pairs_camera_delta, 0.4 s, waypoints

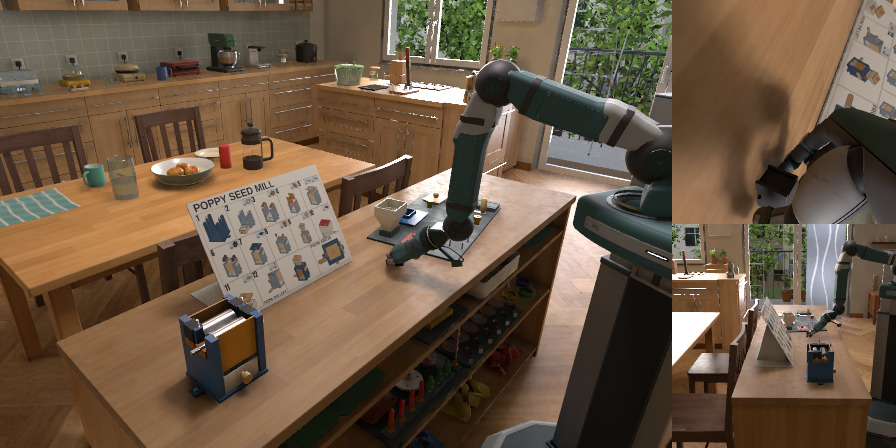R 179 104 1361, -13 27 95, -95 24 -20, 20, tips 15 22 124, 15 70 125, 6 43 70. Base. Camera 1474, 1 -91 -42

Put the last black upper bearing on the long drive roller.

position x=-1 y=-10 z=-5 rotation rx=-11.1 ry=+7.5 rz=+5.2 grip=+2 thumb thumb_x=+0 thumb_y=+0 thumb_z=+0 index index_x=+0 index_y=+1 index_z=+1 middle middle_x=+0 middle_y=+0 middle_z=+4 | base forward=+0 left=+0 turn_left=+0.0
